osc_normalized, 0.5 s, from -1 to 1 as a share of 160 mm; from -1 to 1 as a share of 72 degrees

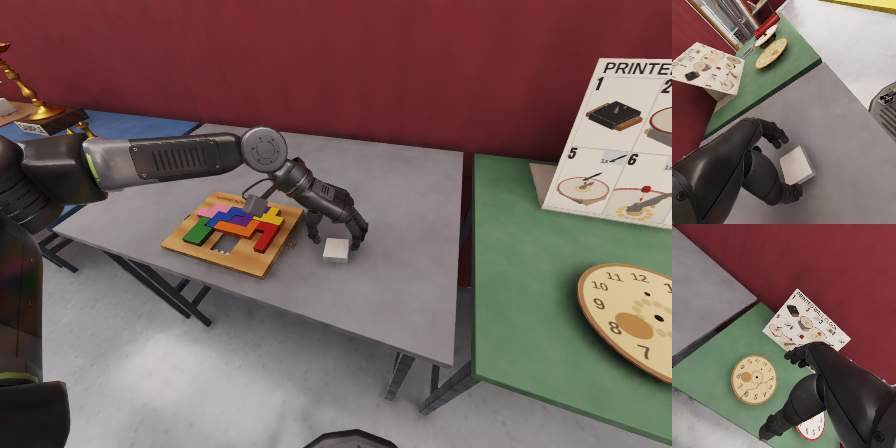R 366 -345 1093, 0 0 -100, 100 0 0, 96, tips 15 -12 123, 21 106 124, 4 106 125, -13 107 122, -28 104 102. L 503 148 805, 0 0 -100, -14 99 0, 63, tips 15 -8 125, 24 -86 126, 6 -86 126, -10 -40 66, -21 -39 59. Base. Head 17 33. Camera 203 26 1199, 64 25 -73, 29 -95 -7

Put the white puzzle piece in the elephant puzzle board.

[0.000, 0.000, 0.000, 0.000, 0.000, 0.000, -1.00, 0.000, 0.000, 0.000, 0.000, 0.000, 0.000, 0.000, 0.000, 0.000, 0.000, 0.000, 0.000, 0.000, 0.000, 0.000, -0.003, 0.006, -0.010, 0.000, 0.000, 0.000, -0.31, 0.000, 0.000, 0.000, 0.000, 0.000, 0.000, 0.000, 0.000, 0.000, 0.000, 0.000, 0.000, 0.000, 0.000, 0.000, 0.000, 0.000, 0.000, 0.000, 0.000]
